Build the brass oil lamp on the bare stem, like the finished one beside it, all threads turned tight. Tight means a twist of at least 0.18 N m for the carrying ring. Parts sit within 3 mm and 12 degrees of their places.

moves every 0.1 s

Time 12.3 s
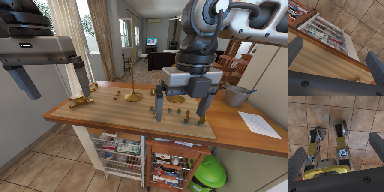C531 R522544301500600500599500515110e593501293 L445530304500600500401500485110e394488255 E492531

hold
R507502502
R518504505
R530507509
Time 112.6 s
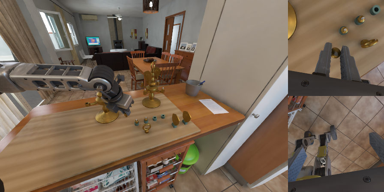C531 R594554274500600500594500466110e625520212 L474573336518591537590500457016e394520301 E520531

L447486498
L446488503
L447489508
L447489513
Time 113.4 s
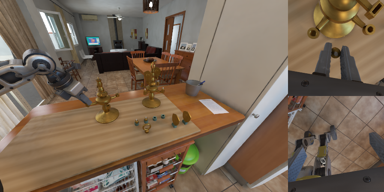C531 R594554274500600500594500466110e625520212 L432563342518591536590499457016e376538272 E520531

L484497505
L495499501
hold
hold
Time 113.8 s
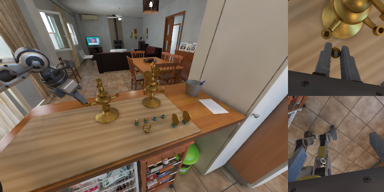C531 R594554274500600500594500466110e625520212 L426562344517591537590500457016e376539271 E520531

L498501511
L497502520
L496505521
L497508518
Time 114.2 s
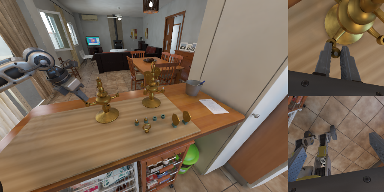C531 R594554274500600500594500466110e625520211 L425563351517592536590500457016e376536274 E520531

L498509510
L499509503
L500509500
L500509499
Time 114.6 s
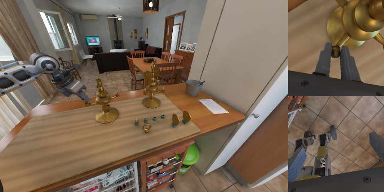C531 R594554274500600500594500466110e625520212 L424567353517591537590500457016e377536275 E520531

L500505500
L500502500
hold
hold
L500500500500500500522
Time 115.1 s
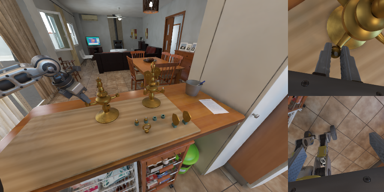C531 R594554274500600500594500466110e625520212 L424569353517591537591500458016e377536274 E520531

hold
hold
hold
L500494496
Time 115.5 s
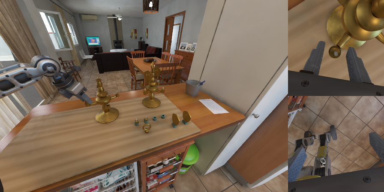C531 R594554274500600500594500466110e625520212 L424569353517591537591500458038e377536274 E520531

L500482491499501500500
L509478483498502501500
L525485476496503502500
L538496475495503503500
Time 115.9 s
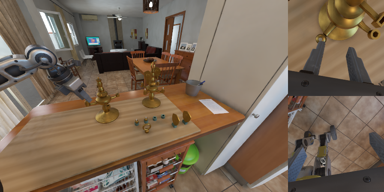C531 R594554274500600500594500466110e625520212 L431561345517593533589500455038e377535275 E520531

L544507477494504503500
L547514480493504503500
L549516483493505503500
L550517488493505504500e524474536
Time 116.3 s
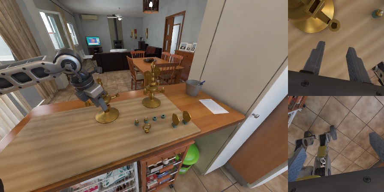C531 R594554274500600500594500466110e625520212 L450566337514596524586500450038e382528287 E520531

L550517494493505504500
L549517500494504504500
L549519505494504504500
L548519512494505503500
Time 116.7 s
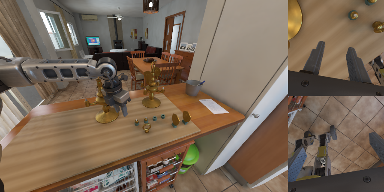C531 R594554274500600500594500466110e625520212 L474575338508599512582500443038e399518305 E520531

L546519517494505503500
L544518520495505504500
L543518523495505504500e555501524
L538516521496504503500e550503518
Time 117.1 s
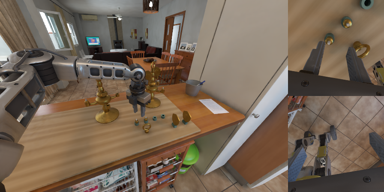C531 R594554274500600500594500466110e625520212 L493584347502600502578500437038e423517318 E520531

L530513517497503502500
L519508512498502501500
L507503506
hold
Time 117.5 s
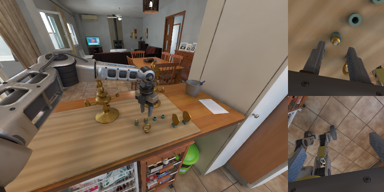C531 R594554274500600500594500466110e625520211 L500587350500600499577499436038e435519322 E520531

hold
hold
L500507500
L500515500
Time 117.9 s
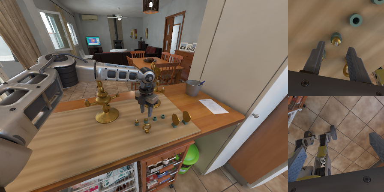C531 R594554274500600500594500466110e625520212 L500589351500600500577500436038e435520322 E520531

L500519500
L501518500
L501516499
L500514499
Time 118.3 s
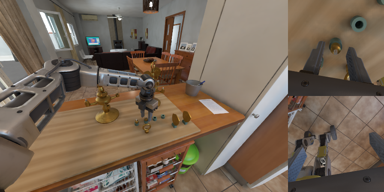C531 R594554274500600500594500466110e625520212 L500596350500600500577500436038e436523323 E520531

L499508500
hold
hold
L500500500500500500462
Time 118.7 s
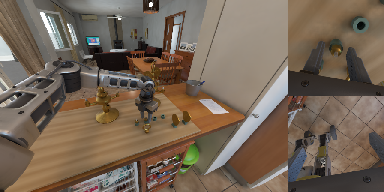C531 R594554274500600500594500466110e625520212 L500598350500600500577500436038e436524323 E520531

hold
hold
hold
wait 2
L500490500
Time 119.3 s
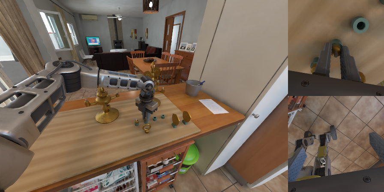C531 R594554274500600500594500466110e625520211 L500597350500600500577500436016e436524323 E520531

L500479500
L495472503
L488471506
L476473511
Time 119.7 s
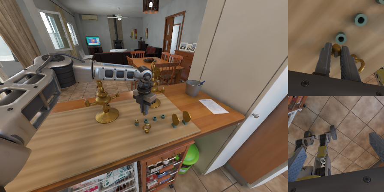C531 R594554274500600500594500466110e625520212 L496585352500600500576500436016e433520322 E520531

L466476516
L461477518
L461478519e478492491
L461478519
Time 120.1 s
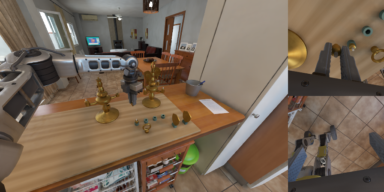C531 R594554274500600500594500466110e625520212 L480575360501600500576499436016e422516318 E520531

L461477518500500501500
L461478518
L464480518
L470483514
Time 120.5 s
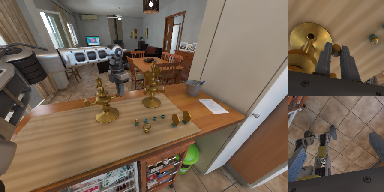C531 R594554274500600500594500466110e625520212 L463566368500600500577500436016e415515315 E520531

L478487510
L488493506
hold
hold
hold
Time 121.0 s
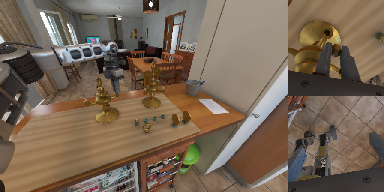C531 R594554274500600500594500466110e625520212 L458563370500600500577500436016e414514314 E520531

hold
L499501507
L497502514
L496505515
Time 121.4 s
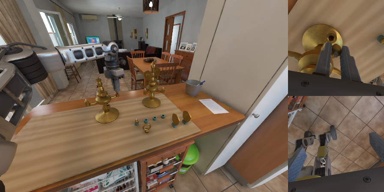C531 R594554274500600500594500466110e625520212 L458564374500600500577500436016e416515315 E520531

L497508512
L498509506
L499509502
L500509500
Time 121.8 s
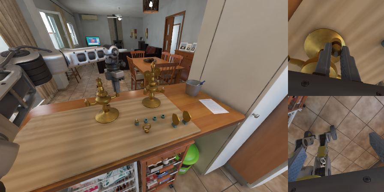C531 R594554274500600500594500466110e625520212 L457568376500600500576500436016e417516316 E520531

L500509500
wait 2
L500500500
hold
L500500500500500500522
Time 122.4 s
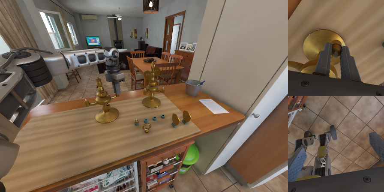C531 R594554274500600500594500466110e625520212 L457570376500600500577500436016e417517316 E520531

hold
hold
hold
L500498500
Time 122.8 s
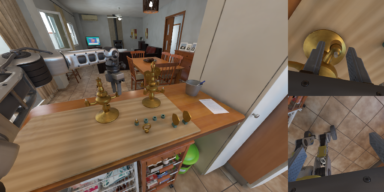C531 R594554274500600500594500466110e625520212 L457570376500600500577500436038e417517316 E520531

L501488499
L503477496501499499500
L511475487503496498500e493486493
L519481478505492496500
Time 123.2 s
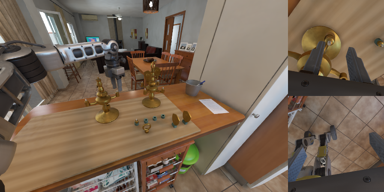C531 R594554274500600500594500466110e625520212 L460561372502600503579500439038e416514315 E520531

L525496472507489495500
L527510469508487494500
L527519469508487494500
L526523471509487495500
